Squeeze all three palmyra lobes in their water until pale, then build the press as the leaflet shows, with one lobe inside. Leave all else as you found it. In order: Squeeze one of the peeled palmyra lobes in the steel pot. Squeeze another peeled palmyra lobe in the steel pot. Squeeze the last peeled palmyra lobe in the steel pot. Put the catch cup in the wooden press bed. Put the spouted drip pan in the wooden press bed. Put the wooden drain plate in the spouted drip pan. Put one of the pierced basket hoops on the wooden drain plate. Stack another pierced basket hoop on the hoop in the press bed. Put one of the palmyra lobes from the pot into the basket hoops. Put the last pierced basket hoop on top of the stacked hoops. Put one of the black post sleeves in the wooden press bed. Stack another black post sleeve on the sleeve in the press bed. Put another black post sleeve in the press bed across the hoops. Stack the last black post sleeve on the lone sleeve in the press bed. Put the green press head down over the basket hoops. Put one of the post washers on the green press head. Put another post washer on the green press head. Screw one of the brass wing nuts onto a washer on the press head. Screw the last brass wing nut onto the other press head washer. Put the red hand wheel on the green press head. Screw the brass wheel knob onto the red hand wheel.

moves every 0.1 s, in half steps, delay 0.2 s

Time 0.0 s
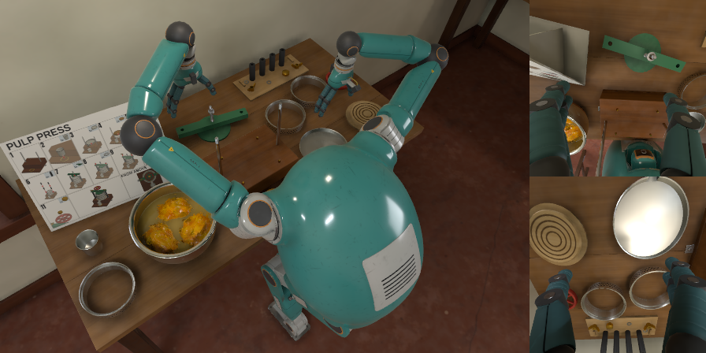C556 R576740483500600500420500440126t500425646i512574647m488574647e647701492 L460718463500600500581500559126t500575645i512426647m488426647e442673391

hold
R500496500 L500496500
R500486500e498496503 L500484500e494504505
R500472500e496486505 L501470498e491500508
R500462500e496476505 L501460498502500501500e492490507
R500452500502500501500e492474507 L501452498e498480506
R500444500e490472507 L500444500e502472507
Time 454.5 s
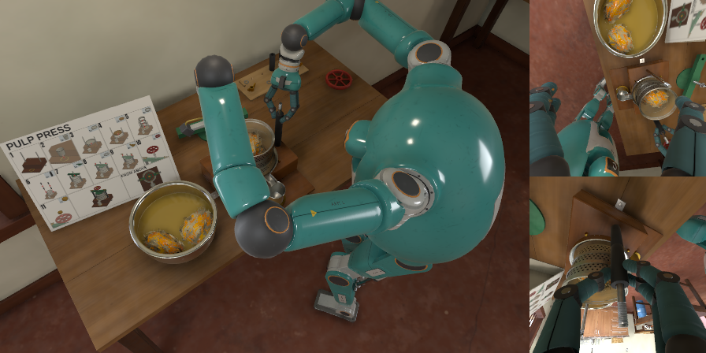C556 R527723451486591461592497460014t500484645i512515647m488515647e588676527 L489682386500600500464500593126t500588637i512413639m488413639e511641316

hold
hold
R500500500500500500500
hold
hold
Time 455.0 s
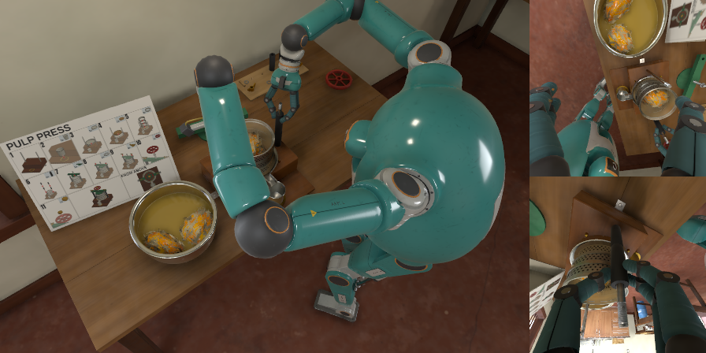C556 R527723451486591462591497460014t500484645i512515647m488515647e587676527 L489682386500600500464500593126t500588637i512413639m488413639e511641316

hold
hold
hold
hold
hold
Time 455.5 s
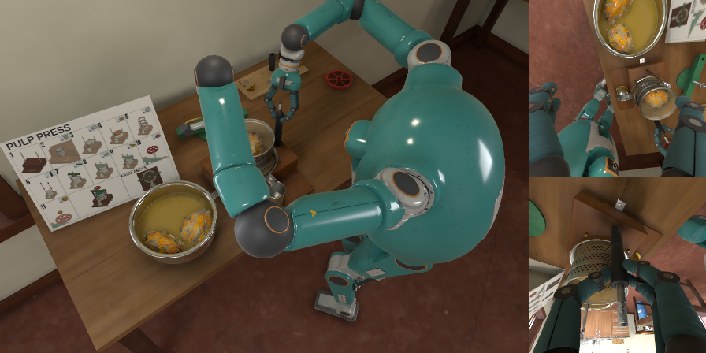C556 R527723451486591462591497460014t500484645i512515647m488514647e587676527 L489682386500600500464500593126t500588637i512413639m488413639e511641316

Rt500508497i500493498m500491497
Rt500502499i500498499m500497499
R499502503t500499500i500501500m500501500
Rt500498500i500502500m500502500
Rt500497500i500503500m500503500
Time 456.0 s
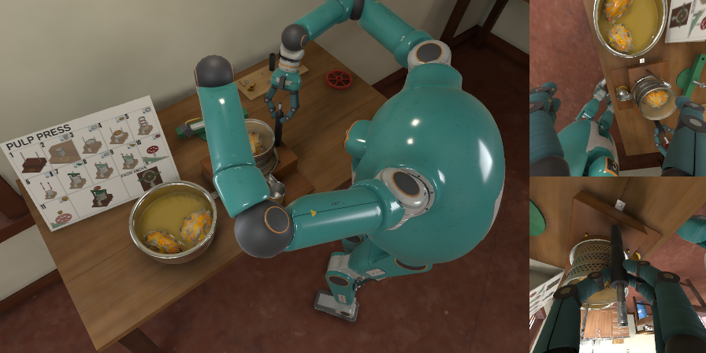C556 R527723451486591462591497460016t500483645i512516647m488515647e587676527 L489682386500600500464500593126t500588637i512413639m488413639e511641316

Rt500496500i500505500m500505500
Rt500489500i500513500m500513499
Ri500511500m500513499
Rt500493500i500507500m500508499
Rm500502500
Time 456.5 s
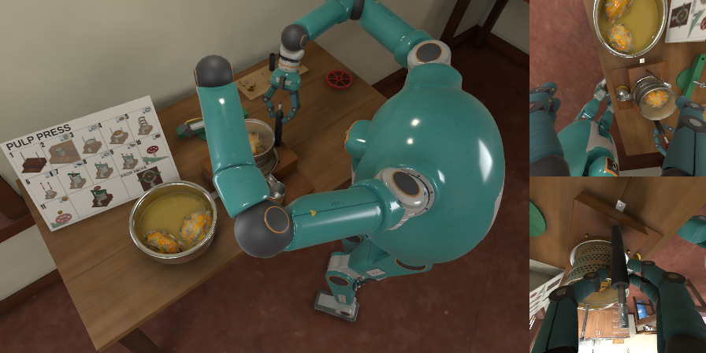C556 R527723452486591462591497460035t500474645i512526647m488526647e588676527 L489682386500600500464500593126t500588637i512413639m488413639e511641316

hold
R500498500
R501494502
R502480508
R506466515
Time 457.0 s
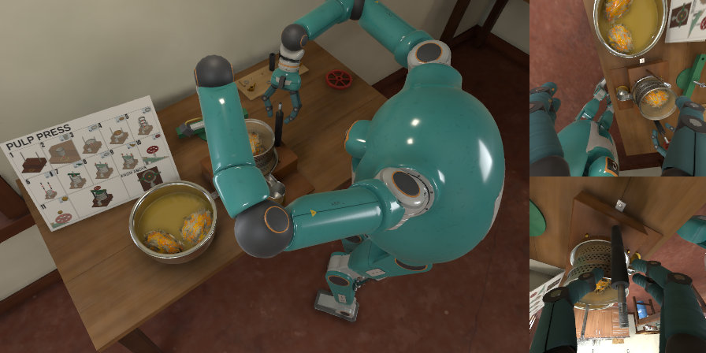C556 R527722452486591462591497459040t500471645i512528647m488528647e588676527 L489682386500600500464500593126t500588637i512413639m488413639e511641316

R509452520
R507448521
R506456519
R505468513
R502482508
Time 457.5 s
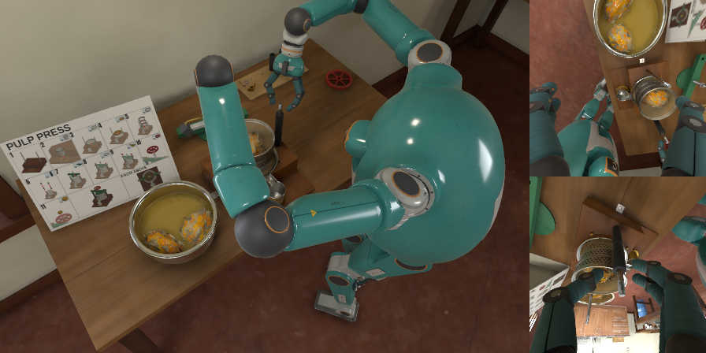C556 R529711456486591462591497459040t500471645i512528647m488528647e591670529 L489682386500600500464500593126t500588637i512413639m488413639e511641316

hold
hold
R501502502500502500500t500499500i500501500
R501508518502514496500t500496500i500504500m500504500
R499514539506528494500
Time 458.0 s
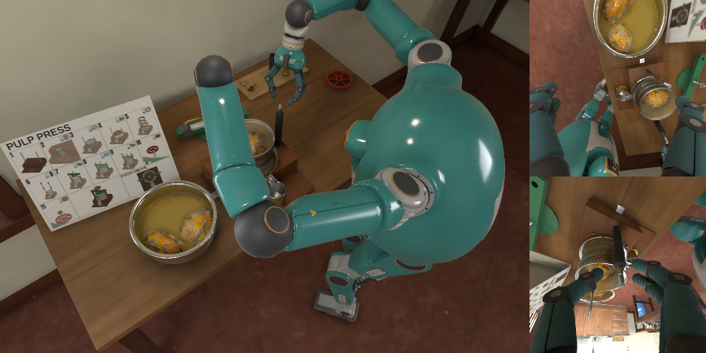C556 R529709458486591462591497459040t500471645i512528647m488528647e592669529 L489682386500600500464500593126t500588637i512413639m488413639e511641316

R497520564507546492500
R497524580509558488500e540484514
R499526586511564487500t500499500e536482511
R498526589512566489500
R496528590511564487500
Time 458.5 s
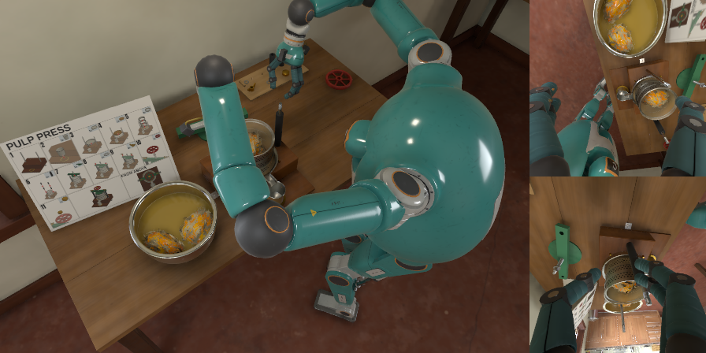C556 R528714475481595476565494424047t500467645i512532647m488532647e601666532 L489682386500600500464500593126t500588637i512413639m488413639e511641316

R496526590511564487500
R498528589513566486500
R498528589513566486500
R495526588512564489500
R495528588512564493500
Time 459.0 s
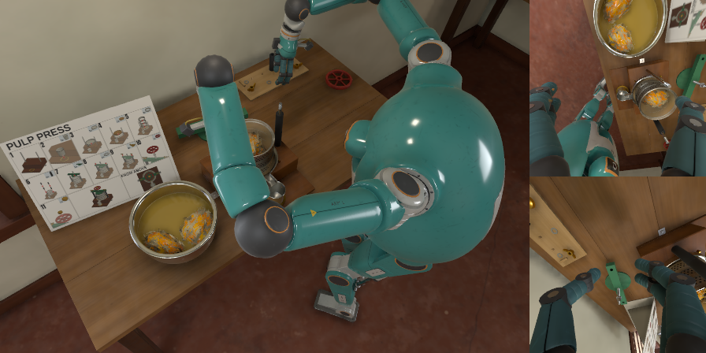C556 R527722500485599498509499400048t500467645i512532647m488532647e604666533 L489682386500600500464500593126t500588637i512413639m488413639e511641316

R497528587513564502500e511500503
R498528589513566511500e519500505
R499528591514564517500e522504506
R498530589514564517500
R496528590514564517500
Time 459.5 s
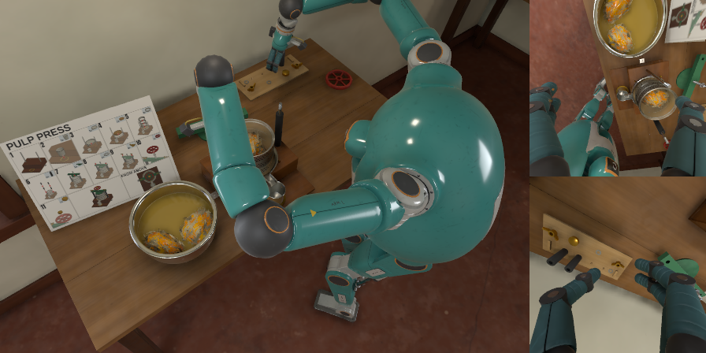C556 R526730524485597517451508413048t500467645i512532647m488532647e607667534 L489682386500600500464500593126t500588637i512413639m488413639e511641316

R497528587514564517500
R497528587516564516500
R497528587516564516500
R497526580513558515500
R498524573512552514500
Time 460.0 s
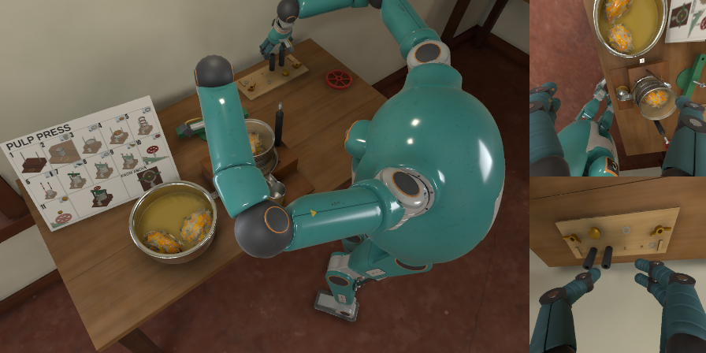C556 R525737548488591539410506457048t500467645i512532647m488532647e606672534 L489682386500600500464500593126t500588637i512413639m488413639e511641316

R497518555510540510500
R499512538507528508500
R499506519502514503500
R501502506501504502500
R500500500
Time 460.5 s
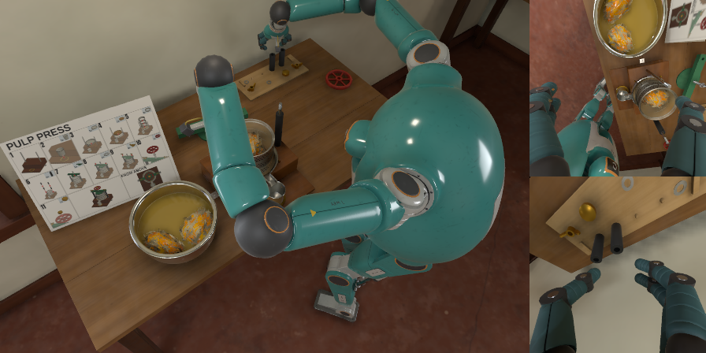C556 R525741562494588548401500489048t500467645i512532647m488532647e602676533 L489682386500600500464500593126t500588637i512413639m488413639e511641316

hold
R499504498t500503500i500497500m500497500
R499528498499500498500t500504499i500497499e492506498
R499554498t500503500i500498500
R500564500t500504499i500496499m500497499
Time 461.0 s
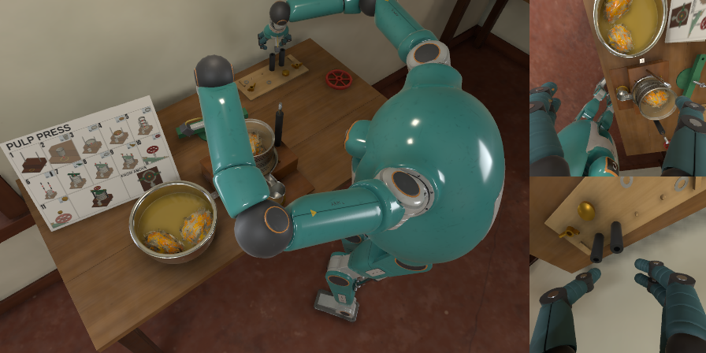C556 R525743562494588548401500489045t500469645i512530647m488531647e601677533 L489682386500600500464500593126t500588637i512413639m488413639e511641316

R500560500t500500501i500499500m500499500
R500548500502500499500
R500536500i500501500
R500520500
hold
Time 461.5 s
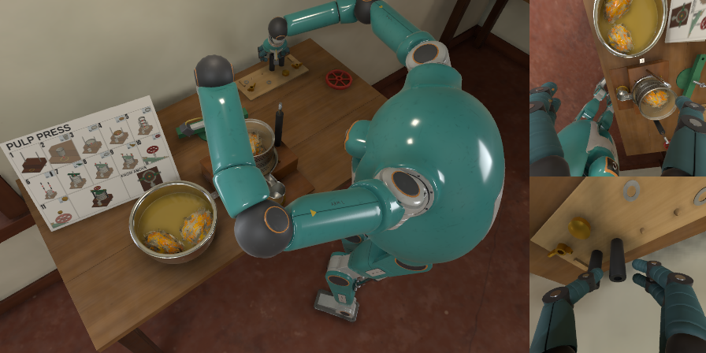C556 R525757562495587548401501489041t500470646i512528646m488529647e599684532 L489682386500600500464500593126t500588637i512413639m488413639e511641316

hold
hold
hold
Rt500506499i500496500m500495500
hold
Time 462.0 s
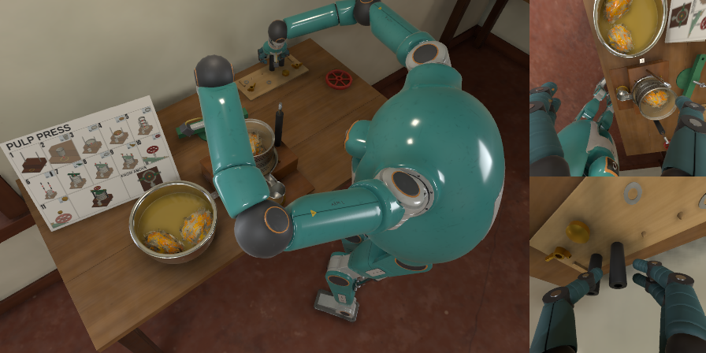C556 R525758562495587548401501489042t500470646i512529646m488529647e599684532 L489682386500600500464500593126t500588637i512413639m488413639e511641316

Rt500506500i500496500m500495500
Rt500505500i500496500m500495500
Rt500504500i500496500m500495500
Rt500505500i500496500m500495500
Rt500505500i500496500m500495500
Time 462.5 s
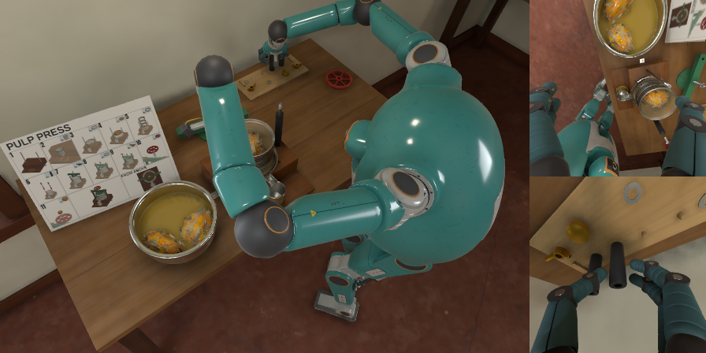C556 R525758562495587548401501489028t500478645i512523646m488522647e599684532 L489682386500600500464500593126t500588637i512413639m488413639e511641316

Rt500505500i500496500m500495500
Rt500505500i500496500m500495500
Rt500502500i500496500m500495500
Rt500499500i500496501m500500499
Ri500496500m500500499
